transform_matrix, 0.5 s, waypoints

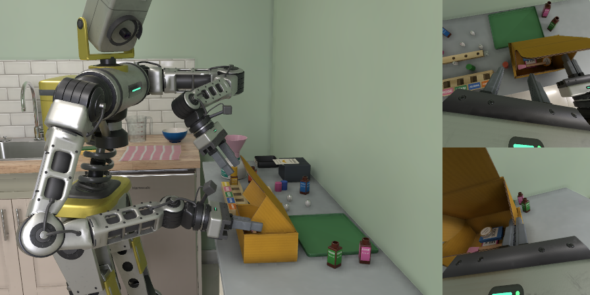R 447 -170 922, 96 17 -20, 18 -98 0, 2. L 371 4 1017, 60 -2 -80, -19 -97 -12, 52. Base. Camera 471 -1163 1366, -11 96 -25, 99 11 0
right matrix: 0.196 0.177 0.964 0.447 0.033 -0.984 0.174 -0.170 0.980 -0.002 -0.199 0.922; gripper: 0.002
left matrix: 0.775 -0.190 0.603 0.371 -0.224 -0.974 -0.019 0.004 0.591 -0.120 -0.798 1.017; gripper: 0.052
base: 0.000 0.000 0.000

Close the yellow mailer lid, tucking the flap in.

right matrix: 0.193 0.177 0.965 0.446 0.030 -0.984 0.174 -0.170 0.981 -0.005 -0.195 0.922; gripper: 0.000
left matrix: 0.681 -0.636 0.363 0.383 -0.650 -0.753 -0.100 -0.015 0.337 -0.168 -0.927 1.077
